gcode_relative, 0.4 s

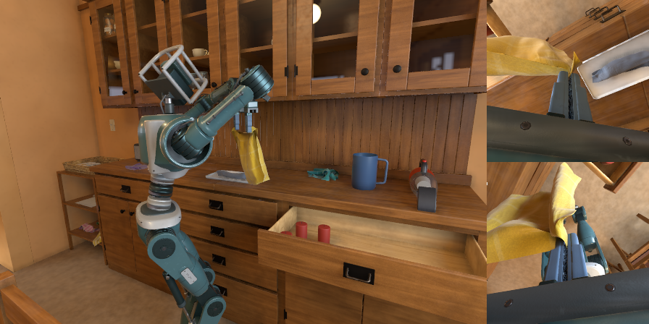R 347 -82 508, 0 0 -100, -6 -100 0, 2. L 362 98 509, 0 -1 -100, 7 100 -1, 2. Base. Camera -129 -1145 599, 38 90 -20, 92 -39 -3

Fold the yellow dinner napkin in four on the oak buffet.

T1 G91 G1 X0.0 Y0.0 Z0.0 A0.0 B0.0 C0.0 S0.0
T2 G91 G1 X0.0 Y0.0 Z0.0 A0.0 B0.0 C0.0 S0.0
M100 (base) -25.9 46.9 9.1
